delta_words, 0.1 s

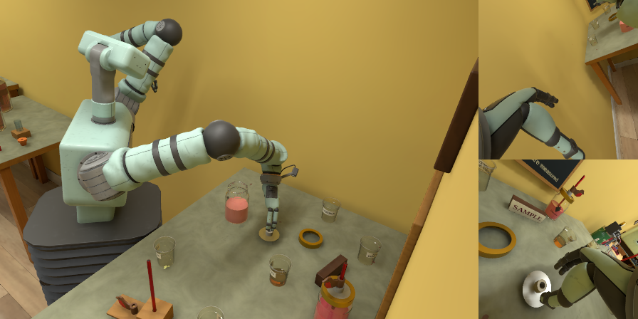R 129 697 815, -1 100 0, -7 0 -100, 45, tips 13 11 105, 18 69 106, 3 67 105. L -378 499 1378, 0 100 0, -98 0 -19, 81, tips 13 10 103, 18 -89 104, 3 -89 105. Camera 759, 2 51 86, 100 -5 0

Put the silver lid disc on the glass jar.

R down 25 tipaway 0 close 7t500504500i500495500m500496500 L right 0 tipaway 0
